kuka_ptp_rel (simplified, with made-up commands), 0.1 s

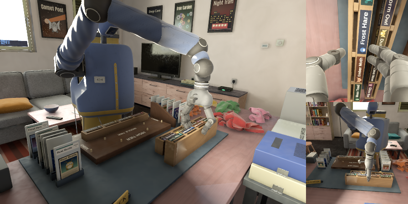R joints 122 -10 -117 80 -62 36 -23, 741 278 106, 0 -1 -100, -91 -41 1, 56, tips 0 -40 176, 15 38 178, -15 38 178. Torso joints 468. Base. Camera 1341 -219 436, -87 40 -28, 41 91 4

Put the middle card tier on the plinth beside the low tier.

PTP_REL {A1 -0.14, A2 0.05, A3 -0.01, A4 0.15, A5 0.07, A6 -0.21, A7 0.10}
GRIP(55.7)
